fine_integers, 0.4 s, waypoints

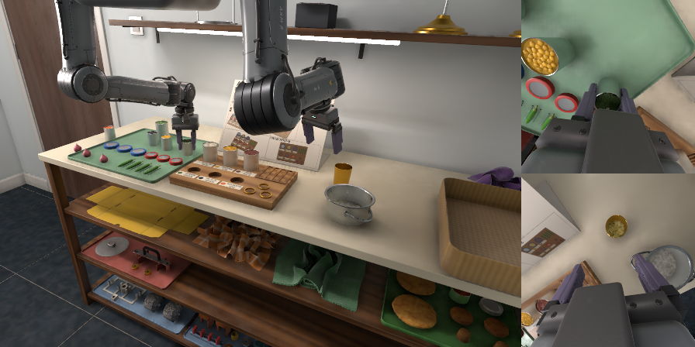R 315 -337 958, 32 -13 -94, -39 -92 0, 94. L 341 198 838, 0 0 -100, 50 -87 0, 41. Base. Camera -593 -548 1289, 82 38 -43, 43 -90 3
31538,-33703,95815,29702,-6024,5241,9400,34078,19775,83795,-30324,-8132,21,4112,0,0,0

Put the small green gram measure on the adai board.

31560,-33764,95778,29701,-6024,5241,9400,32203,17967,88137,-30320,-8138,-69,3120,-16,30,0
